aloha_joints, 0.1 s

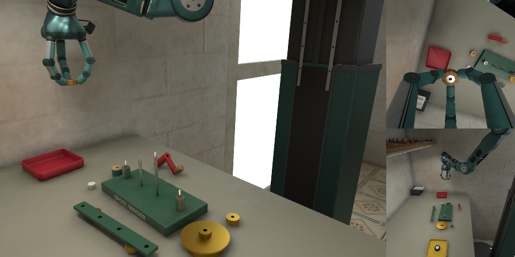R joints 26 31 79 -33 -87 -126, 502 -277 240, 0 1 -100, -8 100 1, 31, tips 0 -24 152, 20 12 151, -20 12 151. Torso joints 834. Base. Camera 628 484 340, -51 -80 -31, -84 54 0
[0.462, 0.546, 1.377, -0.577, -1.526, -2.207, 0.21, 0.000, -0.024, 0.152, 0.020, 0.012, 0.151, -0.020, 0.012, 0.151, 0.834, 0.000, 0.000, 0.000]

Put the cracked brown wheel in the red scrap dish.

[0.469, 0.552, 1.324, -0.584, -1.485, -2.172, 0.11, 0.000, -0.016, 0.149, 0.009, 0.005, 0.146, -0.008, 0.005, 0.146, 0.834, 0.000, 0.000, 0.000]
